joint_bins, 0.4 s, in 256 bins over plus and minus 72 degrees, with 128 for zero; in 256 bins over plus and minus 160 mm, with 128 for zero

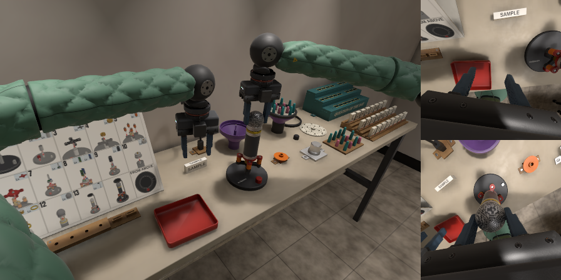R joints 106 38 -87 107 -75 98 -104, 707 -89 234, 1 0 -100, -8 -100 0, 52. L joints 114 41 -101 115 108 -87 67, 671 111 172, 0 0 -100, -8 -100 0, 59. Torso joints 462. Camera 104 273 587, 80 -28 -54, -31 -95 4

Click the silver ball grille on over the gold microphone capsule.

128 128 128 128 128 128 128 155 128 128 128 128 128 128 128 136 128
